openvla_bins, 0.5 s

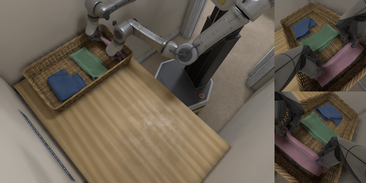R -238 -336 1304, 24 16 96, -61 79 2, 0, tips 17 42 135, 26 55 136, 8 54 137, -11 52 132. L -133 -236 1259, 17 7 98, 79 -61 -9, 0, tips 16 -38 135, 25 -53 135, 6 -54 137, -11 -52 132. Base. Camera 1089, 6 -46 -89

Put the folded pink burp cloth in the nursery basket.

121 138 133 140 137 124 0 128 128 128 128 128 128 128 128 128 128 128 128 120 139 133 137 141 122 0 128 128 128 128 128 128 128 128 128 128 128 128 128 128 128
